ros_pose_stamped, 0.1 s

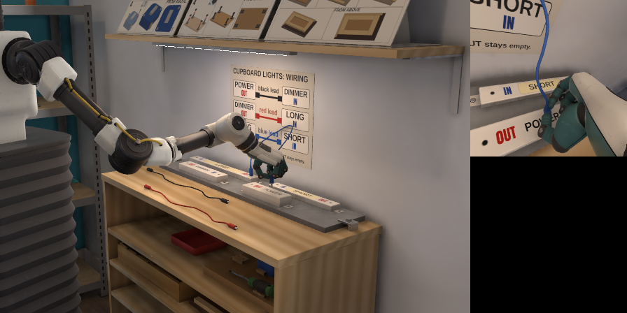R 510 -596 82, 25 5 -97, 52 -85 9, 3, tips 18 33 107, 19 56 109, 7 45 63, -10 44 56, -22 42 51. Base. Camera -927 -1509 568, 78 57 -24, 59 -81 0
pose: {position: {x: 0.5098, y: -0.5958, z: 0.0817}, orientation: {x: 0.953, y: 0.272, z: 0.131, w: 0.009}}
gripper: {position: 0.0026}
thumb: {thumb_x: 0.0184, thumb_y: 0.0330, thumb_z: 0.1068}
index: {index_x: 0.0191, index_y: 0.0561, index_z: 0.1088}
middle: {middle_x: 0.0068, middle_y: 0.0450, middle_z: 0.0626}
ring: {ring_x: -0.0101, ring_y: 0.0435, ring_z: 0.0562}
little: {little_x: -0.0216, little_y: 0.0424, little_z: 0.0508}
base: {forward: 0.0000, left: 0.0000, turn_left: 0.000}

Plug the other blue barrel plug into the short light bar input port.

pose: {position: {x: 0.5323, y: -0.5819, z: 0.0833}, orientation: {x: 0.946, y: 0.247, z: 0.207, w: -0.017}}
gripper: {position: 0.0000}
thumb: {thumb_x: 0.0181, thumb_y: 0.0369, thumb_z: 0.1028}
index: {index_x: 0.0204, index_y: 0.0472, index_z: 0.1035}
middle: {middle_x: 0.0068, middle_y: 0.0452, middle_z: 0.0632}
ring: {ring_x: -0.0104, ring_y: 0.0430, ring_z: 0.0563}
little: {little_x: -0.0212, little_y: 0.0424, little_z: 0.0507}
base: {forward: 0.0000, left: -0.0001, turn_left: 0.000}
